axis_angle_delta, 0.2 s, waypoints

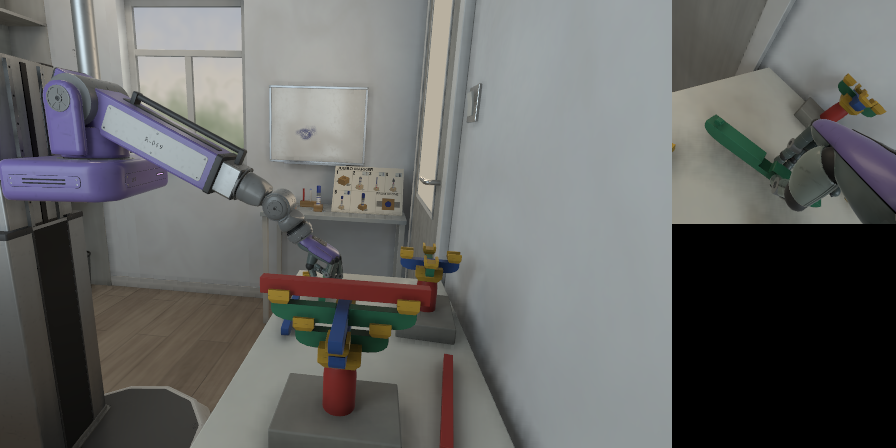R 616 -75 792, 0 0 -100, 100 -10 0, 11, tips 15 34 121, 23 60 122, 7 60 122, -8 29 68, -16 30 58. Base. Camera 593 -934 1149, 5 97 -23, 100 -4 4

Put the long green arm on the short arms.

position: 0.0 0.1 2.5; rotation: 0.74 -0.67 -0.03 0.1; gripper: 0.0; thumb: 0.2 1.7 -0.6; index: -0.1 -0.8 -0.2; middle: -0.1 -0.8 -0.3; ring: 0.0 0.0 -0.4; little: 0.0 0.1 -0.1
base: 0.0 0.0 0.0
